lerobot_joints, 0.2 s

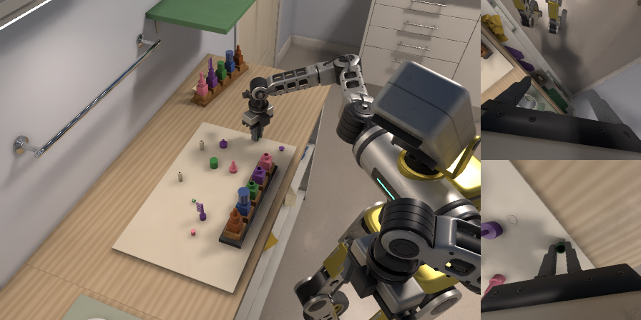R joints 98 121 -113 102 -97 75 50, 169 -589 835, -1 0 -100, -92 -38 0, 18. L joints -13 136 45 106 -40 97 -137, 329 234 1204, 0 0 -100, 0 100 0, 110. Torso joints 395. Base. Camera 640 445 1837, -26 -66 -70, -94 35 1
{"right_j1.pos": 97.6, "right_j2.pos": 121.4, "right_j3.pos": -113.0, "right_j4.pos": 101.8, "right_j5.pos": -97.5, "right_j6.pos": 75.0, "right_j7.pos": 49.7, "right_grip.pos": 16, "left_j1.pos": -12.7, "left_j2.pos": 135.9, "left_j3.pos": 44.9, "left_j4.pos": 106.1, "left_j5.pos": -39.8, "left_j6.pos": 96.6, "left_j7.pos": -136.8, "left_grip.pos": 100, "t1.pos": 395.1, "forward.pos": 0.0, "left.pos": 0.0, "turn_left.pos": 0.0}

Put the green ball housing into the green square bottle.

{"right_j1.pos": 96.6, "right_j2.pos": 122.1, "right_j3.pos": -109.5, "right_j4.pos": 103.6, "right_j5.pos": -96.9, "right_j6.pos": 77.6, "right_j7.pos": 50.4, "right_grip.pos": 8, "left_j1.pos": -12.7, "left_j2.pos": 135.9, "left_j3.pos": 44.9, "left_j4.pos": 106.1, "left_j5.pos": -39.8, "left_j6.pos": 96.6, "left_j7.pos": -136.8, "left_grip.pos": 100, "t1.pos": 395.1, "forward.pos": 0.1, "left.pos": 0.0, "turn_left.pos": 0.0}
